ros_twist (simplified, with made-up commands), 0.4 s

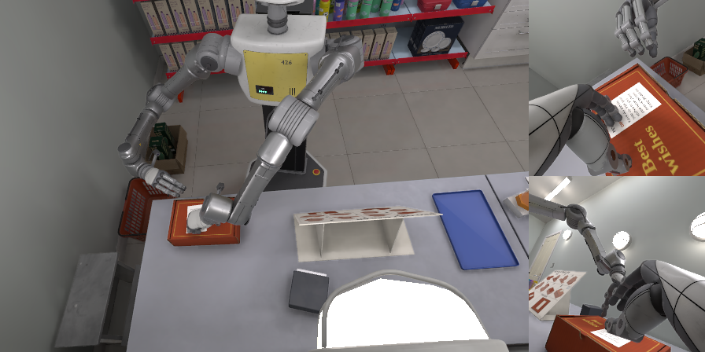R 490 -322 939, 19 85 -49, 47 36 80, 20, tips 16 32 134, 25 69 136, 6 69 135, -12 69 131. L 601 -192 902, -14 11 -98, -19 97 14, 55, tips 13 -15 134, 25 -86 135, 6 -87 136, -11 -87 132. Base. Camera 952 155 1886, -50 -15 -85, -17 98 -7

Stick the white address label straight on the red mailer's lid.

right_twist: {linear: {x: 0.000, y: 0.000, z: 0.000}, angular: {x: -0.01, y: 0.00, z: -0.01}}
right_gripper: {position: 0.021}
right_thumb: {thumb_x: 0.000, thumb_y: 0.000, thumb_z: 0.000}
right_index: {index_x: 0.000, index_y: 0.000, index_z: 0.000}
right_middle: {middle_x: 0.000, middle_y: 0.000, middle_z: 0.000}
right_ring: {ring_x: 0.000, ring_y: 0.000, ring_z: 0.000}
left_twist: {linear: {x: -0.054, y: -0.031, z: 0.040}, angular: {x: 0.00, y: 0.02, z: 0.05}}
left_gripper: {position: 0.056}
left_thumb: {thumb_x: 0.000, thumb_y: 0.000, thumb_z: 0.000}
left_index: {index_x: 0.000, index_y: 0.000, index_z: 0.000}
left_middle: {middle_x: 0.003, middle_y: 0.019, middle_z: -0.005}
left_ring: {ring_x: 0.000, ring_y: 0.000, ring_z: 0.000}
cmd_vel: {linear: {x: 0.000, y: 0.000}, angular: {z: 0.000}}
